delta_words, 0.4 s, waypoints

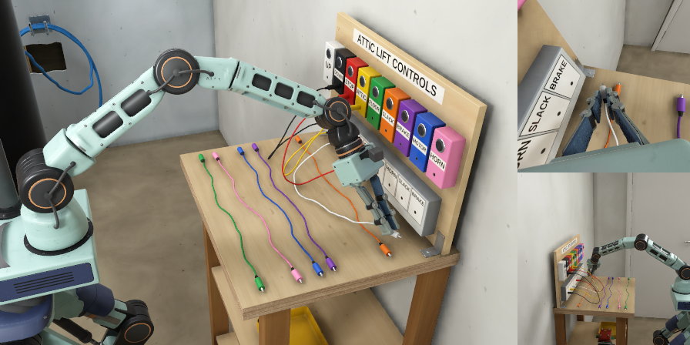R 290 772 950, 46 79 -42, -68 0 -74, 13. Base. Camera 823, 0 55 83, 100 0 0

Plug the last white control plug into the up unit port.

R left 160 up 45 away 4 ccw 10 close 13 B500500500
